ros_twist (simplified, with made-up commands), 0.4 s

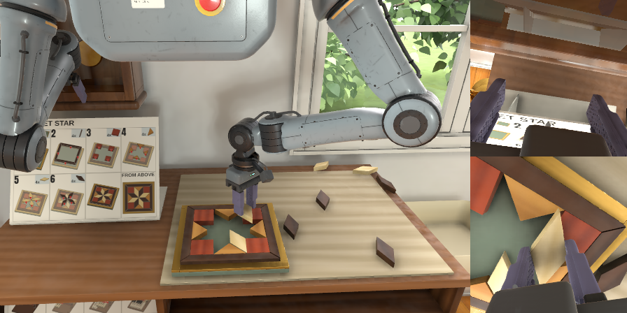R 111 -131 76, 0 0 -100, 66 -75 0, 37. L 336 380 323, 56 0 -83, 0 -100 0, 94. Base. Camera -678 -65 595, 90 -5 -42, -5 -100 0

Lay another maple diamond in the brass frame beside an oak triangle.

right_twist: {linear: {x: 0.000, y: 0.137, z: -0.010}, angular: {x: 0.00, y: 0.00, z: 0.12}}
right_gripper: {position: 0.027}
left_twist: {linear: {x: 0.000, y: 0.000, z: 0.000}, angular: {x: 0.00, y: 0.00, z: 0.00}}
left_gripper: {position: 0.094}
cmd_vel: {linear: {x: 0.000, y: 0.000}, angular: {z: 0.000}}
